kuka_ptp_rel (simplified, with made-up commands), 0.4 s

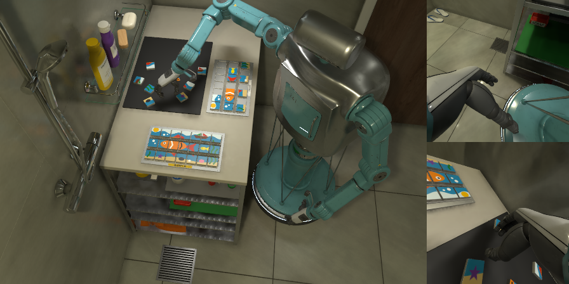R joints 44 86 -52 112 47 -53 62, 473 -470 866, -1 0 -100, 94 -35 -1, 44, tips 15 17 124, 21 77 125, 4 76 125. L joints -8 18 -16 67 52 -36 1, 213 190 472, -42 -51 -75, -87 -3 50, 96, tips 15 12 123, 21 -106 124, 4 -106 125. Torso joints 263. Base. Camera 954 572 2219, -31 -44 -84, -82 57 0

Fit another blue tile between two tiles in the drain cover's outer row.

R: PTP_REL {A1 2.88, A2 -8.05, A3 2.20, A4 -4.53, A5 -4.79, A6 -15.17, A7 11.80}
R: GRIP(44.2)
